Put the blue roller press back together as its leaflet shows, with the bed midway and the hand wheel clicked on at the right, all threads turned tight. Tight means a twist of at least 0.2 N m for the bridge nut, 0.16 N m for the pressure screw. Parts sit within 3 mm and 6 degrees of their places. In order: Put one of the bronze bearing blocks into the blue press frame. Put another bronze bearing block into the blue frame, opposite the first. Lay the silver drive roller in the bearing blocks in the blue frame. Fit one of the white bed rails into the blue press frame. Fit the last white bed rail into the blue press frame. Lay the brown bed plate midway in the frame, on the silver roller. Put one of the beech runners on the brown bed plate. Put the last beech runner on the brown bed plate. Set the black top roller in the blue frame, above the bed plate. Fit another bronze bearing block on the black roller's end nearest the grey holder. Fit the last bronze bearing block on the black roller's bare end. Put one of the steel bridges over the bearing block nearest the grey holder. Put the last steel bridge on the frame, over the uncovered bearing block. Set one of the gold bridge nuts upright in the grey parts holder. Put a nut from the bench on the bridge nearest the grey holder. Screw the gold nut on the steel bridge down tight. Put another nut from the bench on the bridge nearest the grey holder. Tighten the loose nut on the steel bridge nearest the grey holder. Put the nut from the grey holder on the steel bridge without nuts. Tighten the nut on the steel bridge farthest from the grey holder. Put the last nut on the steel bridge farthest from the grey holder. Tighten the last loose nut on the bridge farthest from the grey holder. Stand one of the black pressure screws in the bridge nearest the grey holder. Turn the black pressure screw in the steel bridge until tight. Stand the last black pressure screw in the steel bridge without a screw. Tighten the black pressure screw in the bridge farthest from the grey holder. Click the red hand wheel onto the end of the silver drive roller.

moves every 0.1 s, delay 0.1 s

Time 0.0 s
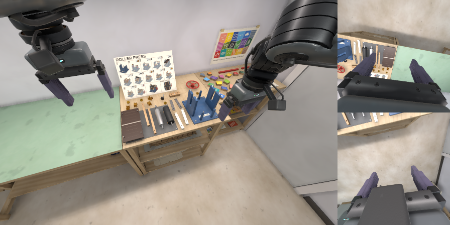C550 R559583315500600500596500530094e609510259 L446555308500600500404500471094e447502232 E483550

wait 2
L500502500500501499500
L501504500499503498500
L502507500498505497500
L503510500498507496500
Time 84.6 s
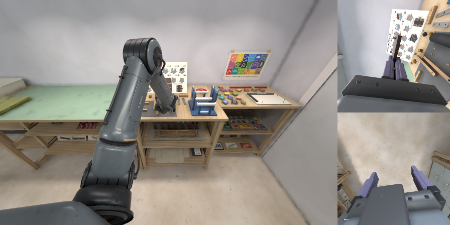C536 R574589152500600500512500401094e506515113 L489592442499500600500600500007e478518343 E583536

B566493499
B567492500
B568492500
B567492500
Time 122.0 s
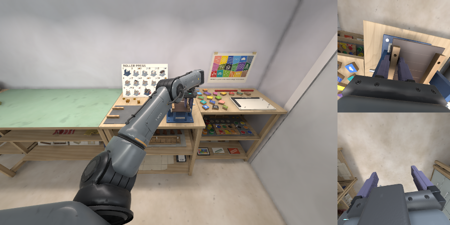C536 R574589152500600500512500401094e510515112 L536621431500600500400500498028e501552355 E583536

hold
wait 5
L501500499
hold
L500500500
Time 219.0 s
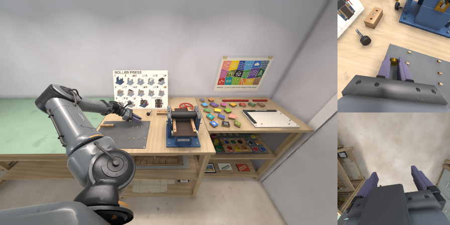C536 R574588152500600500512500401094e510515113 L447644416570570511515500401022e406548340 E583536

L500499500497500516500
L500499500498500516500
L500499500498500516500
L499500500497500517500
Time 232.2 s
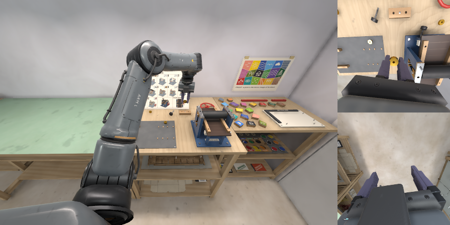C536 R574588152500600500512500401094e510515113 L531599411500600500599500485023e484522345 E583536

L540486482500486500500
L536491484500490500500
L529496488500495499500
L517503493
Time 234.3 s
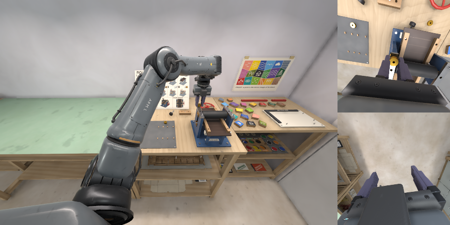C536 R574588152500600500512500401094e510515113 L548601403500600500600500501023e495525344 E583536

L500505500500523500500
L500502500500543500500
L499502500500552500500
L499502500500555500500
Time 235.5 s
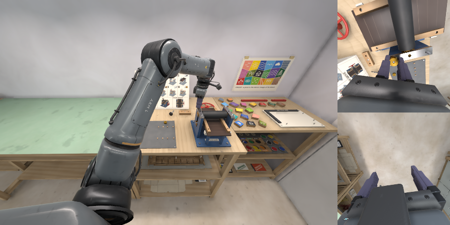C536 R574588152500600500512500401094e510515113 L548603403500600500449500414023e495519337 E583536

L500501500499555500509e501500500
L499501500500551500500e500502502
L499501500500531500500
hold
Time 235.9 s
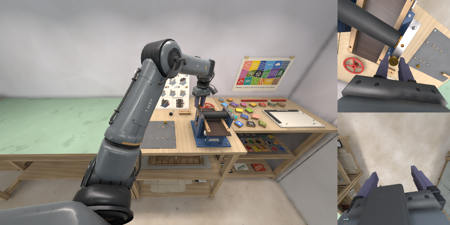C536 R574589152500600500512500401094e510515113 L548603403500600500404500473033e495519338 E583536

L501500500500501500500
L501500500
hold
hold
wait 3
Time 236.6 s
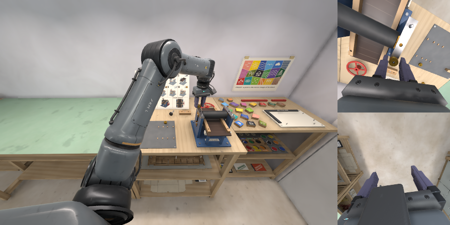C536 R574588152500600500512500401094e510515113 L548603403500600500403500477032e495519338 E583536

L501500500
hold
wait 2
L500500500500478500500
L500500500500456500500
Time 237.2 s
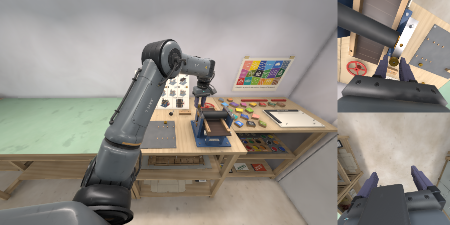C536 R574588152500600500512500401094e510515113 L548603403500600500403500476032e495519338 E583536

L500500500500449500500
L500500500500448501500
L500500500500448501500
L500500500500449500500e498510511
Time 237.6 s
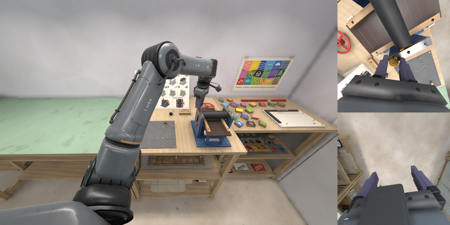C536 R574588152500600500512500401094e510515113 L548603403500600500443500418032e495522340 E583536

L500500500500448500500
L499500500500448500500
L500501500500449500500
L500500500500449501500
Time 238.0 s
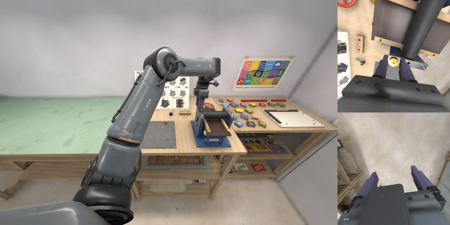C536 R574589152500600500512500401094e510515113 L548603403500600500520500402032e494526345 E583536

L500500500500448501500
L500500500500448500500
L500500500500449500500e500504502
L500500500500449501500e501500498
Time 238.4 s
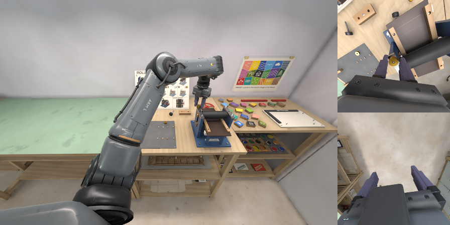C536 R574589152500600500512500401094e510515113 L548603403500600499584500446032e495531348 E583536

L500500500500448501500e501500499
L500500500500448500500e500500500
L500500500500448500500e499499500
L500500500500448500500
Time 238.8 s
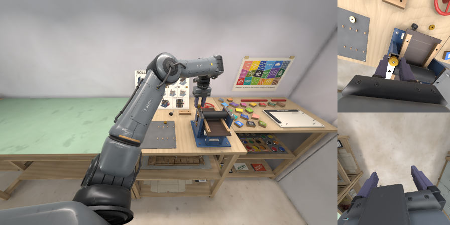C536 R574589152500600500512500401094e510515113 L548603403500600499598500522032e495530347 E583536

L501500500500448500500e500501500
L500501500500449501500e501498497
L499500500500449501500e500498498
L500500500500448500500e499500501
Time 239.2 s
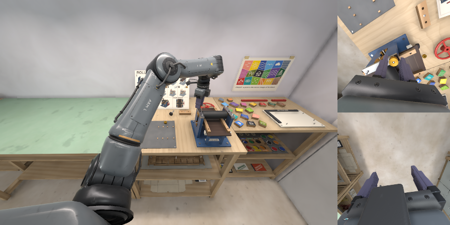C536 R574588152500600500512500401094e510515113 L548603403500600500553500585032e495530347 E583536

L500500500500448500500e499501501
L500500500500448500500e500500500
L500500500500448500500e500500500
L500500500500448500483e500500500
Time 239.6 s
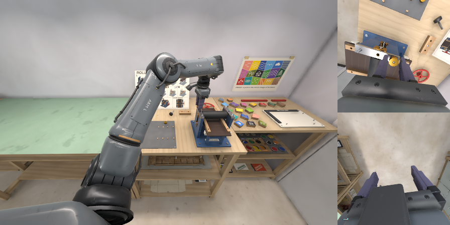C536 R574589152500600500512500401094e510515113 L548603403500600500476500597032e495530348 E583536

L500500500500448500500
L500500500500452500500
L500500500500470500500
L500499500500494501500
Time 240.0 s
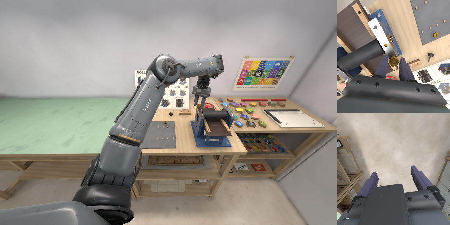C536 R574588152500600500512500401094e510515113 L548603403500600500415500553028e495532349 E583536

L500499500500522500500
L500499500500544500500
L500499500500553500500
L500499500500555500490
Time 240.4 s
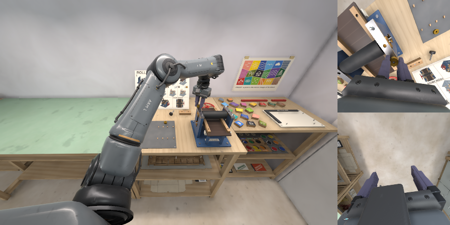C536 R574588152500600500512500401094e510515113 L548603403500600500431500573022e495531348 E583536

L500499500500555500500e499486490
L500499500500554500500
L500499500500554500500
L500499500500554500500
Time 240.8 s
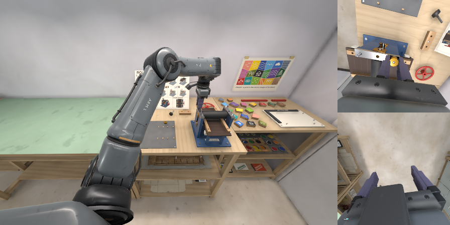C536 R574588152500600500512500401094e510515113 L548603403500600500508500600022e494526344 E583536

L500499500500554500500
L500499500500555500500
L500499500500555500500
L500499500500554500500
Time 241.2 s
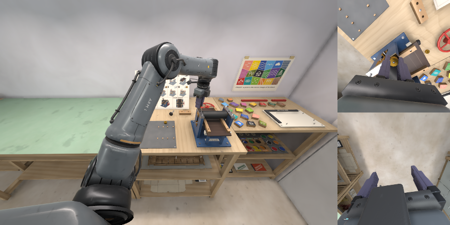C536 R574589152500600500512500401094e510515113 L548603403500600500580500560022e494522340 E583536

L500499500500554500500
L500499500500554500500e502498497
L500499500500554500500e501500500
L500499500500554500500e501501501
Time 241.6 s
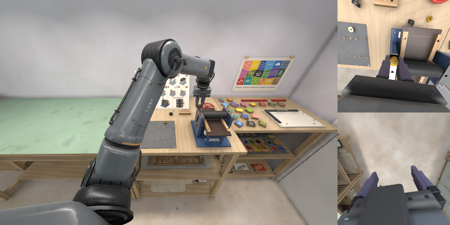C536 R574588152500600500512500401094e510515113 L548603403500600500598500481022e495519338 E583536

L500499500500554500500e501501501
L500499500500555500500e501500500
L501499500500555500500e502500500
L501499500500554500500e501500500
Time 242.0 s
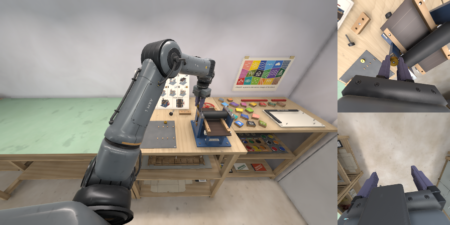C536 R574588152500600500512500401094e510515113 L548603403500600500552500415022e495519338 E583536

L501499500500554500500e501500500
L500499500500555500500e501500500
L500499500500555500500e501500500
L501499500500555500500e501500500
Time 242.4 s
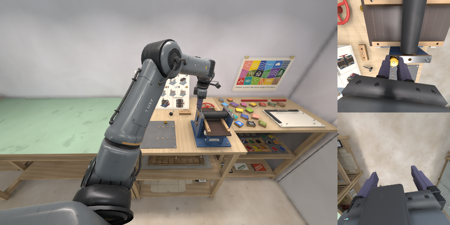C536 R574588152500600500512500401094e510515113 L548603403500600500472500404022e495520338 E583536

L501498500500555500500e501500500
L501498500500554500510e501500500
L500498500500554500500e501500499
L500498500500551500500e500500499
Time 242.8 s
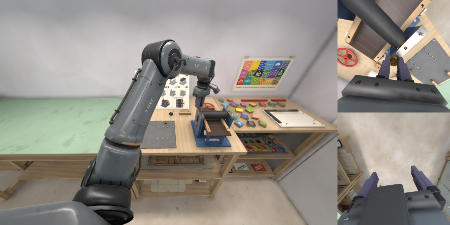C536 R574589152500600500512500401094e510515113 L548603403500600500410500457022e495520338 E583536

L500498500500531500500
L500499500500511500500
hold
hold
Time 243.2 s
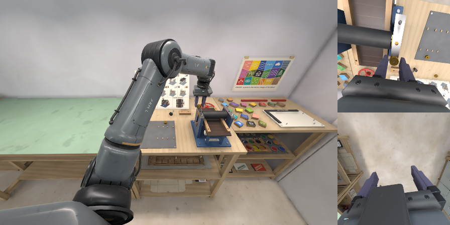C536 R574588152500600500512500401094e510515113 L548602403500600500400500505032e495519338 E583536

L500500500
hold
hold
L500500500500477500500
L500500500500453500500
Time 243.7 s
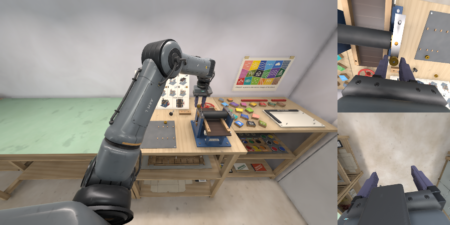C536 R574588152500600500512500401094e510515113 L548603403500600500400500500032e495519338 E583536

L500500500500446500500
L500500500500446500500
L500500500500445500500e499510511
L500501500500445500500
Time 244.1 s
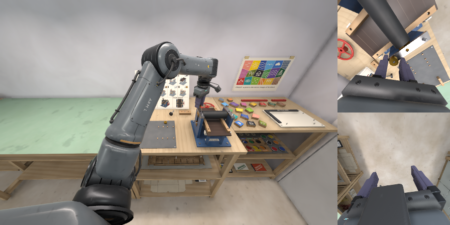C536 R574588152500600500512500401094e510515113 L548603403500600500432500426032e494522341 E583536

L500500500500446500500
L500500500500446501500
L500500500500446501500
L500500500500446500500
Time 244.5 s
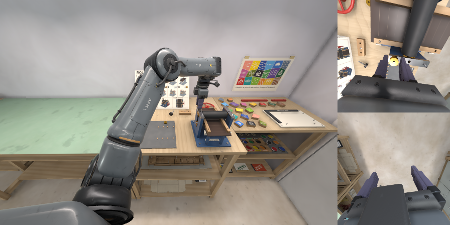C536 R574588152500600500512500401094e510515113 L548603403500600500510500401032e494527345 E583536

L500501500500446500500
L500501500500446500500e501506504
L500500500500446500500e501501501
L500499499500446500500e501499500
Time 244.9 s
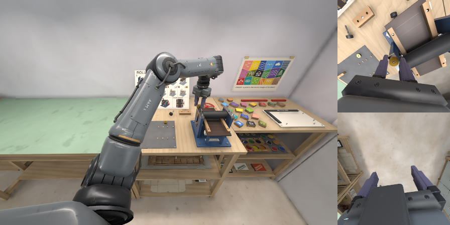C536 R574588152500600500512500401094e510515113 L548603403500600500580500441032e495530347 E583536

L500500500500446500500e501500501
L500500500500446500500e501501501
L500500500500445501500e501501499
L500500500500445501500e501500499
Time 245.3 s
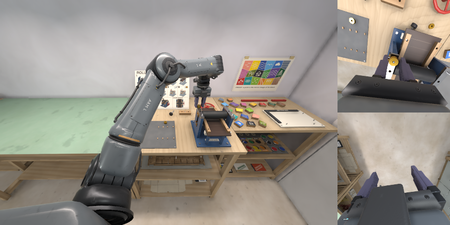C536 R574589152500600500512500401094e510515113 L548603403500600500595500530032e495530347 E583536

L500500500500446500500e500499500
L500500500500446500500e499499500
L500500500500446500500e500500500
L500500500500446500500e500500500
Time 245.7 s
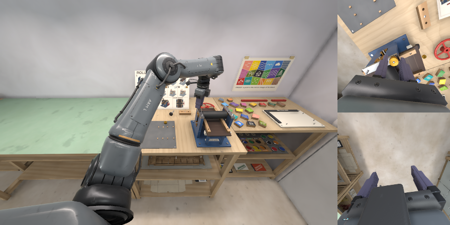C536 R574589152500600500512500401094e510515113 L548603403500600500551500586032e495530347 E583536

L500500500500445500500e500499499
L500500500500445500500e501500500
L500500500500445500500e501501501
L500500500500446500483e501500501
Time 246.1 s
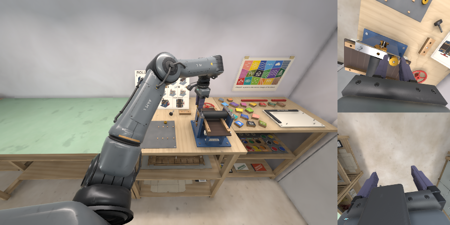C536 R574588152500600500512500401094e510515113 L548603403500600500470500595032e495530347 E583536

L500500500500446500500e501500501
L500500500500449500500
L500501500500469500500
L500501500500493500500
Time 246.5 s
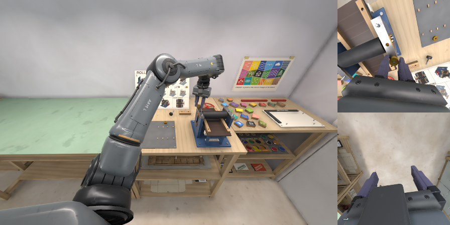C536 R574589152500600500512500401094e510515113 L548603403500600500412500548024e495531348 E583536

L500501499500522500500
L500501500500545500500
L500501500500553500500
L500501500500554500500
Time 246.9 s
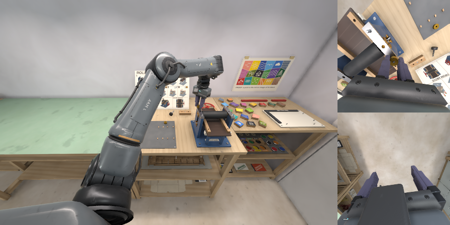C536 R574589152500600500512500401094e510515113 L548603403500600500439500580023e494530347 E583536

L500501500500555500500
L500501500500555500500
L500501500500554500490
L499501500501554500500
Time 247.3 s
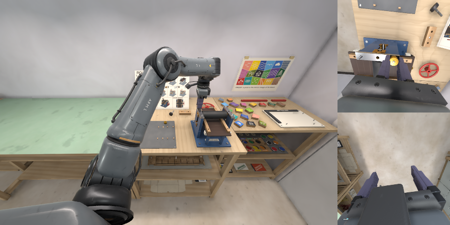C536 R574589152500600500512500401094e510515113 L548603403500600499519501598022e494526344 E583536

L499501500501555500500
L500501500500554500500
L500501501500554500500
L500501501500554500500
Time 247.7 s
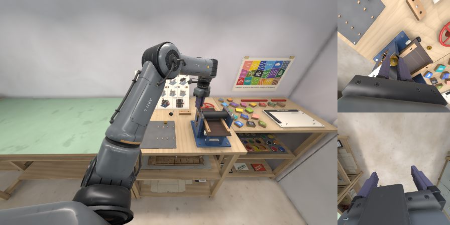C536 R574589152500600500512500401094e510515113 L548603403500600499586501552022e494522340 E583536

L500501501500554500500
L500501501500554500500e501498497
L500500501500555499500e499500500
L501500501500555499500e499501501
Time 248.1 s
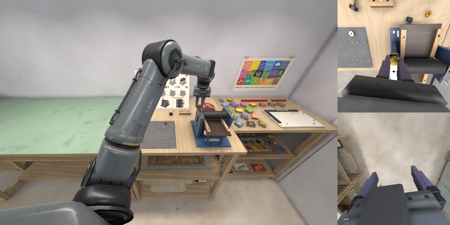C536 R574589152500600500512500401094e510515113 L548603403499600499596500471022e495520338 E583536

L501500501500554499500e499500501
L501500501500554499500e499500501
L501500501500554499500e499500501
L501500500500554499500e499501501
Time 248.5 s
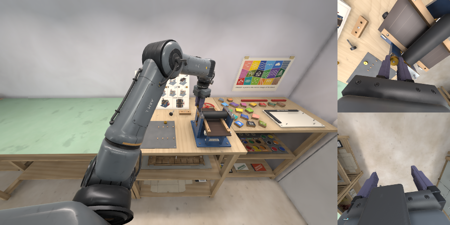C536 R574589152500600500512500401094e510515113 L548603403499600500543500410022e496520338 E583536

L501500500500555499500e499500501
L501500500500555499500e499500501
L501500500499554499500e499500502
L501500500499554499500e499501502
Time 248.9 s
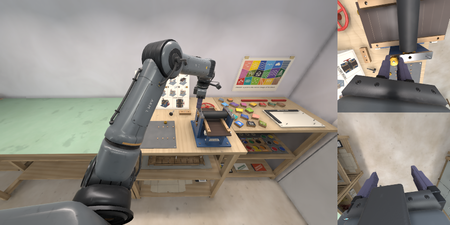C536 R574588152500600500512500401094e510515113 L548603403499600500461500408022e495519337 E583536

L501500499499555500500e499501501
L501500499499555500510
L501500499499554500500e500500500
L501500499499550500500e499502502
